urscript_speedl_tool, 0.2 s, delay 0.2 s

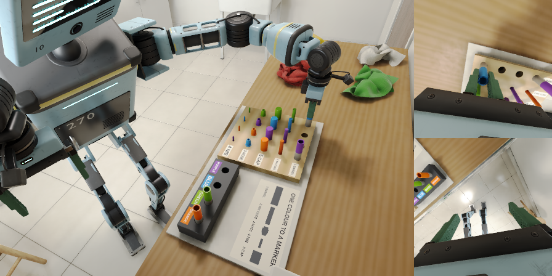R -336 412 303, 0 100 0, -75 0 -66, 110. L 306 612 722, 0 100 0, -42 0 -91, 20. Base. Camera 702, -6 70 71, 100 9 0

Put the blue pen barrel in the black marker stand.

speedl(in_tool([0.000, 0.000, 0.000, 0.00, 0.00, 0.00]), a=5) # right
rq_move(0) # right
speedl(in_tool([-0.012, 0.026, -0.188, 0.00, 0.00, 0.00]), a=5) # left
rq_move(255) # left
set_base([0.000, 0.000, 0.00])
